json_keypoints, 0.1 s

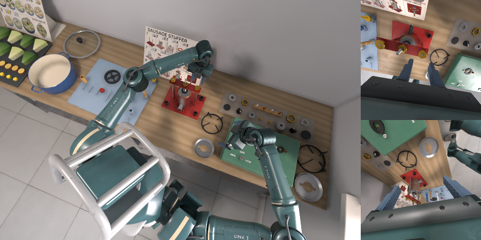R 442 -186 325, 10 41 -91, -100 2 -10, 110. L 596 90 312, -1 0 -100, 28 -96 -1, 39. Base. Camera 125 -139 1081, 29 20 -93, 61 -80 2
{"right": {"points": [430.1, -235.4, 434.0, 506.3, -187.5, 331.4, 377.0, -184.7, 319.0]}, "left": {"points": [597.2, 89.2, 431.6, 604.5, 61.3, 311.5, 588.3, 117.9, 311.8]}, "base": [0.0, 0.0, 0.000]}

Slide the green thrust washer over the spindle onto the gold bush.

{"right": {"points": [429.5, -234.5, 434.5, 505.8, -186.8, 331.9, 376.4, -183.9, 319.4]}, "left": {"points": [575.9, 122.9, 443.6, 586.1, 95.9, 323.5, 564.0, 150.5, 323.8]}, "base": [0.0, -0.1, 0.000]}
